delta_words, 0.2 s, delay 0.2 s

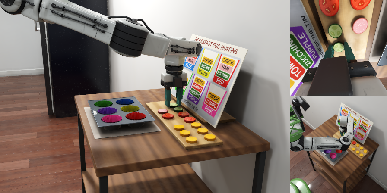R 114 414 1208, 0 100 0, -96 1 -29, 36. Base. Camera 442, 0 31 95, 100 0 0

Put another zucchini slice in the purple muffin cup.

R right 0 close 3 B500500500
